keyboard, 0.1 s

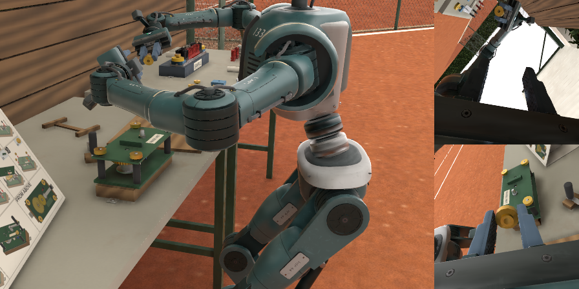R -195 297 1496, -1 34 -94, -94 32 12, 28. L -196 253 1194, 8 -1 100, -49 -87 3, 45. Base. Camera 559, 1 35 94, 100 -2 0

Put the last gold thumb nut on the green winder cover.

R> d2 r5 s18 k3 e1 l1 x9 L> d1 r1 w12
